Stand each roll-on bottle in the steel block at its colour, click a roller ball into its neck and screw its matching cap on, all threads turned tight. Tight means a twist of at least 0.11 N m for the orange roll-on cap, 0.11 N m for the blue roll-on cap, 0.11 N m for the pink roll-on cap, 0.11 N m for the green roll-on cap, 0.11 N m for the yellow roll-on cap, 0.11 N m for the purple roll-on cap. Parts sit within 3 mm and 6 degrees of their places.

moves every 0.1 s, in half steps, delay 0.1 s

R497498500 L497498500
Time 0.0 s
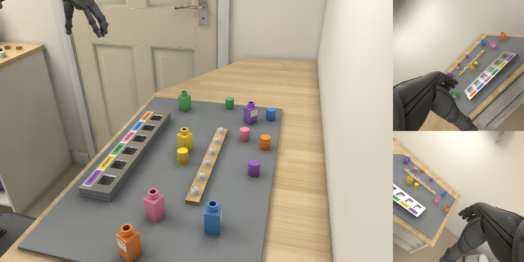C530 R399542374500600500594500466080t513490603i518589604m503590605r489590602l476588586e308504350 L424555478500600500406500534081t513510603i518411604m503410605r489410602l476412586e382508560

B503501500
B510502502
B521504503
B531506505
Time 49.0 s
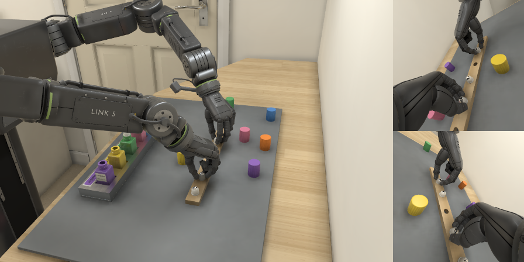C530 R499616402501600500591499541011t513527605i520551606m505551606r492534556l482533550e415546361 L510616440500600500444500583011t513473605i520449606m505450606r492466556l483467550e462552522

Rt500506498i499498499m500498499r500500499 Lt500493498i500502499m500503498r500500499
Rt501512496i499496498m500497498r500500498l500500498 Lt501487496i499502498m500504497r500500498l500500499
Rt502514495i499495498m500495498r500500497l501500498 Lr500500497l500500498
R497492500i499494498l501500498 L499494502t501490497i499503499m499505498
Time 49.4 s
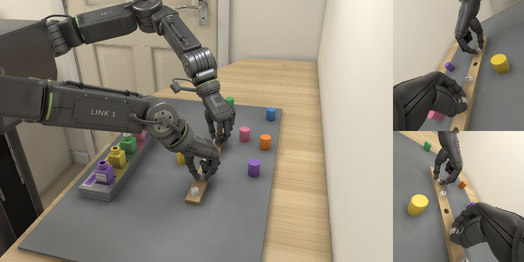C530 R499617402501600500591499541009t513529604i520550605m506551605r492534553l482533548e415546361 L510617440500600500444500583009t513472604i520450605m506450605r492466553l482467548e462552522

R497480500t501512496r500500498l501500498 L498480499i499504499r499500498l500500498
R488458504500496500500m499494497r500500498l500500498 L488458504500504500500r499500498l500500498
R468436507500490500500t501511497r500500498l500500498 L469434510500510500500
R436422514500484500500 L439422521500518500500r500500498l500499498
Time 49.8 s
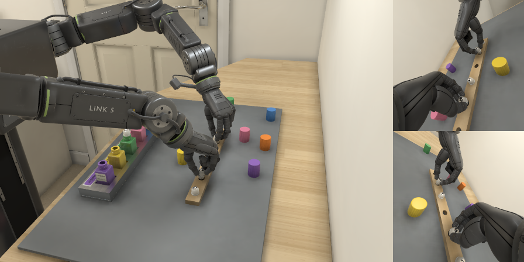C530 R498611403501600500590499543009t513529604i520550605m505550605r492534551l482533546e413544360 L509611440500600500446500584009t513472604i520449605m505450605r491466551l482467546e461550524

R402422522500478500500r500500498l500500498e437456461 L405422531500524500500e471460565
R373432528500474500500e423456453 L378432542500526500500t500489497i499506498m500506498r500500498l500499498e463460581
R355444533499472502500e415462451 L358444550500528500500t500488497r500499498e457466587
R349454534500472503500m500495498r500501498l500501499e412474451 L354454552500528500500t500488496m500507497l500499498e455478586
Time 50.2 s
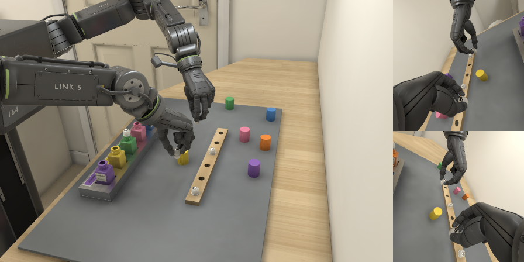C530 R479599407502600500584499554009t513529604i520550605m505550605r492534549l482533544e400536353 L491600447501600500458501591009t513471605i520450605m505450606r492466549l482466544e455543537

R351462532500472503500e416484456 L355462550502528501500i499506498r500499498e454486580
R366474528500476503500e426494463 L371474544500526503500t500488496e460494567
R385490525500478503500e441500469 L390488538500522503500r500499499
R416504519500484503500 L419504529500516503500
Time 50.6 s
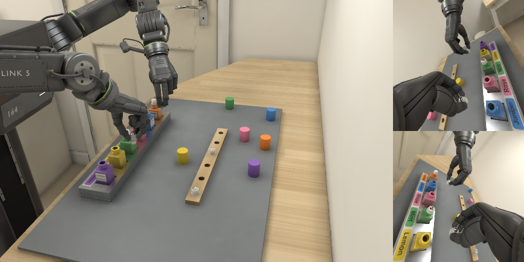C530 R457594412501600500575499566009t513529604i520550605m505550605r492535548l482534543e387534346 L469594454501600499472501596009t513471604i520450605m505450606r492465547l482465543e448541550

R448516512r499501499l500501499 L449516518
R474518506500494503500 L472518509502506501500
hold
L494504501
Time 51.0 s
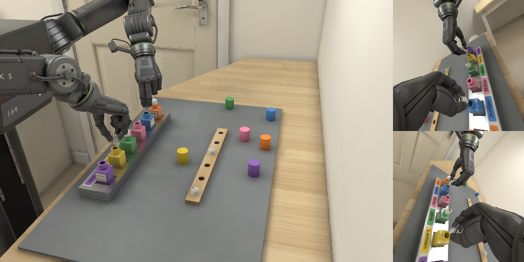C530 R451597413500600500572500569009t513529604i520550605m505550605r491535547l482535542e385535344 L463597457500600500476500597009t513471604i520450605m505450606r492464547l482465543e447542552

R496500502
hold
hold
R496504499 L497504500
R496510499e502514494 L497510500
